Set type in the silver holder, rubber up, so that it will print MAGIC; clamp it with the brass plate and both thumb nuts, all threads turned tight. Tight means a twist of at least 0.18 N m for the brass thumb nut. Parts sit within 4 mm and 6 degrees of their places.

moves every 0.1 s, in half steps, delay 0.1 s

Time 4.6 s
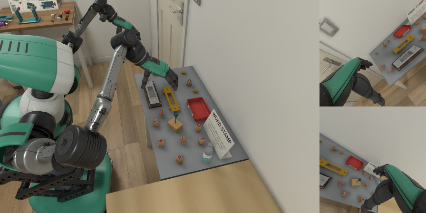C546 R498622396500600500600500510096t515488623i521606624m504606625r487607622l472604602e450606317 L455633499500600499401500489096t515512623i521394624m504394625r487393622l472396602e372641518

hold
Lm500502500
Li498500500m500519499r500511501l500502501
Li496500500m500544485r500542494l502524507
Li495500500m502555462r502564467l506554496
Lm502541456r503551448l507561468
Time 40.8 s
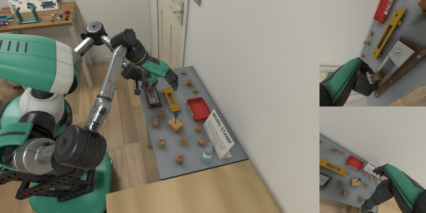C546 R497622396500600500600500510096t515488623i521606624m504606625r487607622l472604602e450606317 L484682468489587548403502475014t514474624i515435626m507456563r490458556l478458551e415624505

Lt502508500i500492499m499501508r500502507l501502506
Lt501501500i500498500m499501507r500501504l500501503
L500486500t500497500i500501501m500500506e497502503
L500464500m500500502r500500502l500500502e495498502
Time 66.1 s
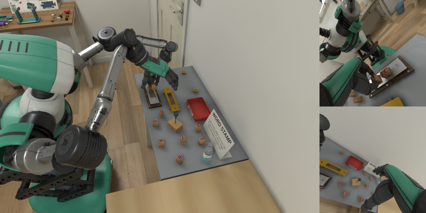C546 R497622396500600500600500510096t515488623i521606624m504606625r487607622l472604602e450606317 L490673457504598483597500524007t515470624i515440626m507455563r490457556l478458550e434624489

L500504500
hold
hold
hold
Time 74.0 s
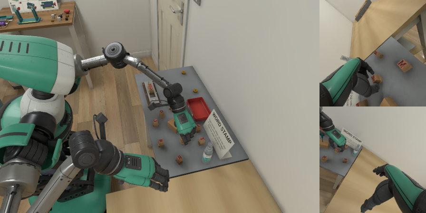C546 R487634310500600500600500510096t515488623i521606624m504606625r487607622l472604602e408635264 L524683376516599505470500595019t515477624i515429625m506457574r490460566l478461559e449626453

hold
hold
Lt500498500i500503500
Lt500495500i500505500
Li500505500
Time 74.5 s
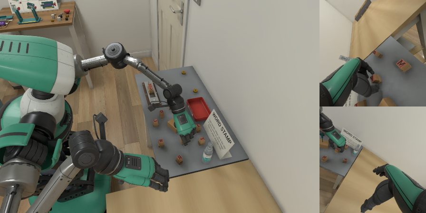C546 R487634310500600500600500510096t515488623i521606624m504606625r487607622l472604602e408635264 L524684376516599505470500595017t515475624i515431626m506457574r490460566l478461559e449626453

Lt500496500i500505500
Lt500496500i500505500
Lt500496500i500506500
Lt500496500i500506500
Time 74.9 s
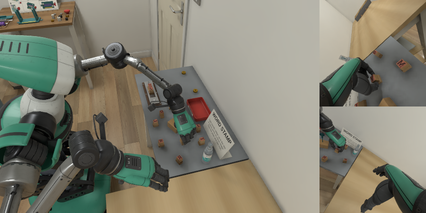C546 R487634310500600500600500510096t515488623i521606624m504606625r487607622l472604602e408635264 L524684376516599505470500595009t515470624i515437626m506456574r490460566l478461559e449626453

Lt501500500i500502500
Lt501495499i501506498m500500499
Lt501489497i502511496m500500497r500500497l501500498
L499496502t501485495i502514495
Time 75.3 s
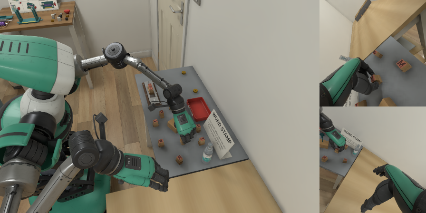C546 R487634310500600500600500510096t515488623i521606624m504606625r487607622l472604602e408635264 L524683376516599505470500595008t515470625i516439625m506456573r490460565l479461559e449626453

L499474502m500500497r500500497l501500497e497484497
L500448500t501485495i502514495m500500497r500500497e494474494
L498426499500504500500m500500497l500500498e492472493
L497414501500512500500t501485496m500500497r500500497l500500498e492478493
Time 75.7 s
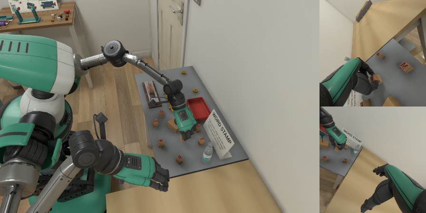C546 R487634310500600500600500510096t515488623i521606624m504606625r487607622l472604602e408635264 L524674376517598505471500596007t515469624i515440625m506456569r490460561l479461556e448621452

L495414509500524500500e497486490
L492418518500534500500m500500497r500499497l500499498e496492492
L484428535500538500500
L477440549500538500500m500500497r500499498l500499498
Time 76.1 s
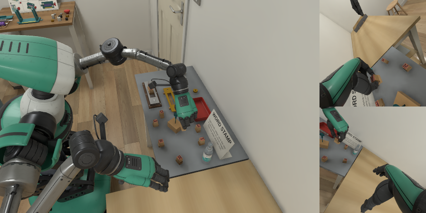C546 R487634310500600500600500510096t515488623i521606624m504606625r487607622l472604602e408635264 L522656380518598501492500600007t515469624i515440625m506456566r490460558l479460553e447619452

L470460564500540500500
L466478573499540502500m500500497r500499498l500499498
L463492576499540502500e492502548
L463498578502540501500
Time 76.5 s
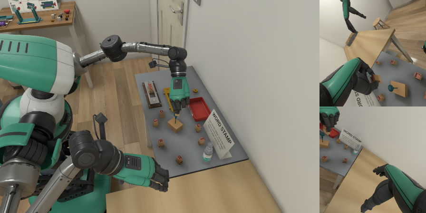C546 R487634310500600500600500510096t515488623i521606624m504606625r487607622l472604602e408635264 L516651394517598495522501598007t515469624i515439625m507456563r490459556l478459551e446619461

L461500577502540501500m500499499r499498499
L463504578501540503500
L465502577499538502500
L463502576499538502500e488504536
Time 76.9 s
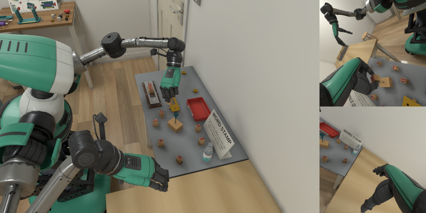C546 R487634310500600500600500510096t515488623i521606624m504606625r487607622l472604602e408635264 L508651411516598490549501587007t515469624i515439625m507455562r490457556l478458551e443621471

L461502577502540501500
L463500578502540501500
L463500576502540501500
L463504576502540501500e486504527
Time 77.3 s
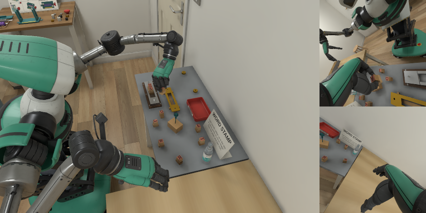C546 R487634310500600500600500510096t515488623i521606624m504606625r487607622l472604602e408635264 L500650427513598486572500569007t515469624i515439625m507455562r490457556l478458551e440623478

L463506576502540501500e486504527
L463508576501540503500e483498526
L466522573503540503500e475480523
Re500500500 L469534566502538501500e475466519
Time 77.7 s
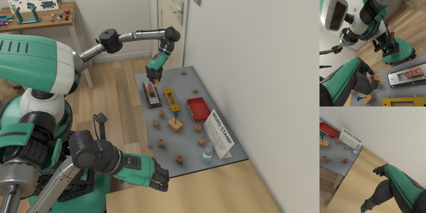C546 R487634310500600500600500510096t515488623i521606624m504606625r487607622l472604602e408635264 L492653443508598484589500545007t515469624i515439625m507455562r490457556l478458551e436621484

L476556547502538501500e483480511
L486570529502534501500e499506508
L495574513501522503500e505522504
L499570504e502526507
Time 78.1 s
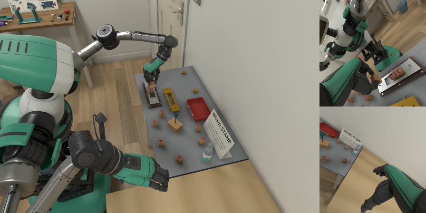C546 R487634310500600500600500510096t515488623i521606624m504606625r487607622l472604602e408635264 L489666450504598483597500523007t515469624i515439625m507455562r490457556l478458551e434621486

L499550502e500518506
L498530499
L498518499
L500510500
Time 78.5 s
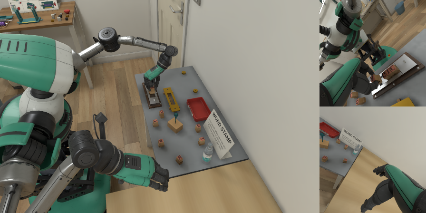C546 R487634310500600500600500510096t515488623i521606624m504606625r487607622l472604602e408634264 L489675450503598483597501523007t515469624i515439625m507455562r490457556l478458551e435624487

L500506500
L500504500
hold
hold
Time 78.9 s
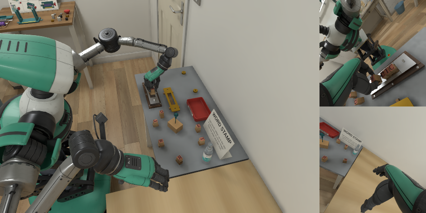C546 R487634310500600500600500510096t515488623i521606624m504606625r487607622l472604602e408634264 L489676450503598483597501523007t515469624i515439625m507455562r490457556l478458551e435624487

hold
L497500501
L497504503501500503500
L496506507501498504500
L497506509
L497504508
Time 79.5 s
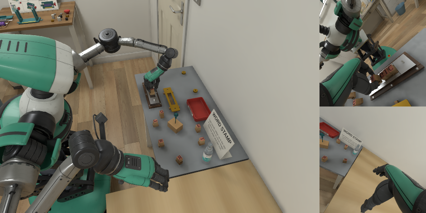C546 R487634310500600500600500510096t515488623i521606624m504606625r487607622l472604602e408634264 L488677451502599483597503524007t515469624i515439625m507455562r490457556l478458551e435625488

L498504506
L499506504
L499508502
L500508500
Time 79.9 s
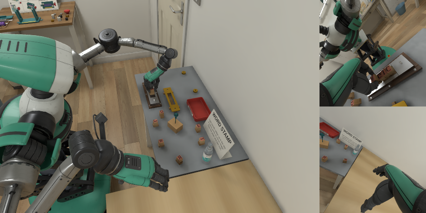C546 R487634310500600500600500510096t515488623i521606624m504606625r487607622l472604602e408634264 L488678452502599483597503524007t515469624i515439625m507455562r490457556l478458551e435626488

L500510500
L500510500
L499510502
L499510502
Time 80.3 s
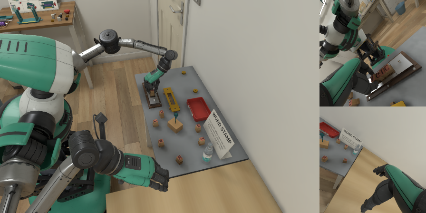C546 R487634310500600500600500510096t515488623i521606624m504606625r487607622l472604602e408634264 L488681452502599483597503524007t515469624i515439625m507455562r490457556l478458551e435627489

L498510499
L498506499
L500504500
hold
hold
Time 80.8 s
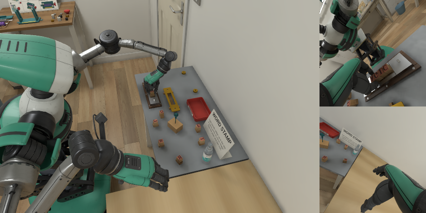C546 R487634310500600500600500510096t515488623i521606624m504606625r487607622l472604602e408634264 L488682452502599483597502524007t515469624i515439625m507455562r490457556l478458551e435628489

L500500500
hold
hold
hold
L500500500
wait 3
Lt502486496i502513496
Lt501493498i501506498
Lt500501500i500499500
hold
Lt500502500i500499500
Lt500502500i500499500
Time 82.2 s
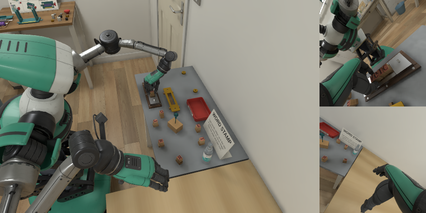C546 R487634310500600500600500510096t515488623i521606624m504606625r487607622l472604602e408634264 L488682452502599483597502524010t515471624i515437626m507455562r490457556l478458551e435628489

Lt500503500i500497500
Lt500506500i499494500m500500502r500501502l500501501
Li500495500m500501507r500502506l501502505
Lm500501506r500501505l500501504
Lt500501500i500499500r500503505l500501503
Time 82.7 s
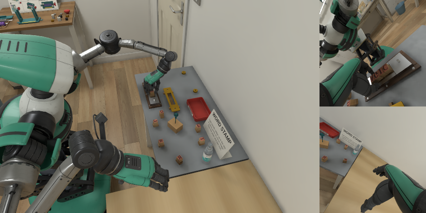C546 R487634310500600500600500510096t515488623i521606624m504606625r487607622l472604602e408634264 L488682452502599483597502524018t514476624i515431626m507456566r490459559l478460554e435628489

L500486500t501499500m500502504r500502504l501502503
L500466500m500501504
L501456484t500501500i500498500m500501504l501501503
L504460459496500499500t500501500r500499502
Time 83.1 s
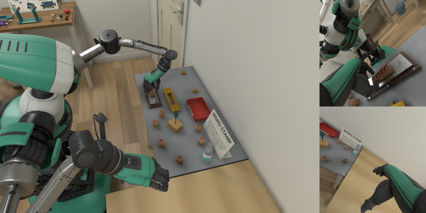C546 R487634310500600500600500510096t515488623i521606624m504606625r487607622l472604602e408634264 L488677452502599483597502524017t515476624i515431626m507458571r490461564l479462557e435626488

L509472431492498497500i500499500m500499502e515490475
L513486412489498496500l500499501e519494469
L515494401487498495500e523498464
L515498401487498495500e526504460
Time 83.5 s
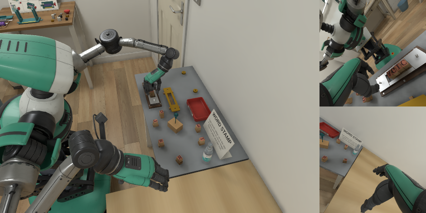C546 R487634310500600499600500510096t515488623i521606624m504606625r487607622l472604602e408634264 L490672436504597477597502525019t515477624i515429626m507457574r490460566l479461559e439624482

L513500401487498495500e524506460
L513502399487496495500e523506457
L513500399487496495500e522506455
L513500399487496495500e524520453
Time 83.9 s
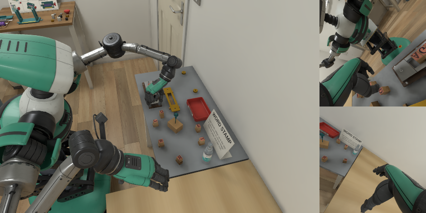C546 R487634310500600499600500510096t515488623i521606624m504606625r487607622l472604602e408634264 L493672414507595469596501527019t515477624i515429626m507457574r490460566l479461559e444626472

L515502400485498495500
L515502401486498493500
L514502403487496494500e518528447
L513502407489496496500e515526444
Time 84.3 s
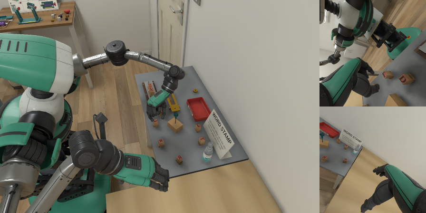C546 R487634310500600499600500510096t515488623i521606624m504606625r487607622l472604602e408634264 L496673392511591460596501528019t515477624i515429626m507457574r490460566l479461559e449631460

L511504417489498496500e512528447
L511508432491498495500
L508510452493498496500
L505512474
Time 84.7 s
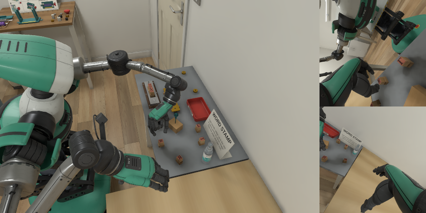C546 R487634310500600500600500510096t515488623i521606624m504606625r487607622l472604602e408634264 L499674375514588454595500530019t515477624i515429626m507457574r490460566l479461559e451636450

L501512490
L501510498498500499500
L500506500
L500504500
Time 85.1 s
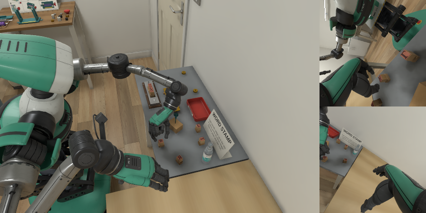C546 R487634310500600500600500510096t515488623i521606624m504606625r487607622l472604602e408634264 L499676373514587453595500530019t515477624i515429626m507457574r490460566l479461559e451637449

hold
hold
hold
L499512504500498500500
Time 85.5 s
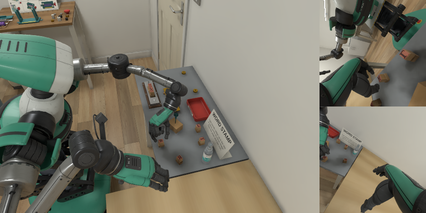C546 R487634310500600500600500510096t515488623i521606624m504606625r487607622l472604602e408634264 L499677373514587453595500530019t515477624i515429626m507457574r490460566l479461559e451637449

L498522506498496499500
L499526504
L501522503
L500518500
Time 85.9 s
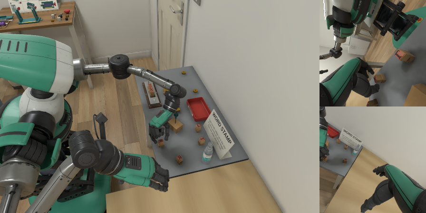C546 R487634310500600500600500510096t515488623i521606624m504606625r487607622l472604602e408634264 L499682373516586452595500531019t515477624i515429626m507457574r490460566l479461559e451640451

L500512500
L498506499
hold
hold
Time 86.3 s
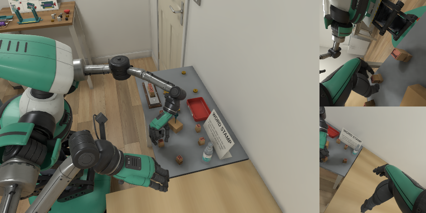C546 R487634310500600500600500510096t515488623i521606624m504606625r487607622l472604602e408634264 L499684373516586452595500531019t515477624i515429626m507457574r490460566l479461559e451641451

Lt500498500i500504500
Lt500495500i500506500
Li500506500
Lt500496500i500506500
Lt500496500i500506500
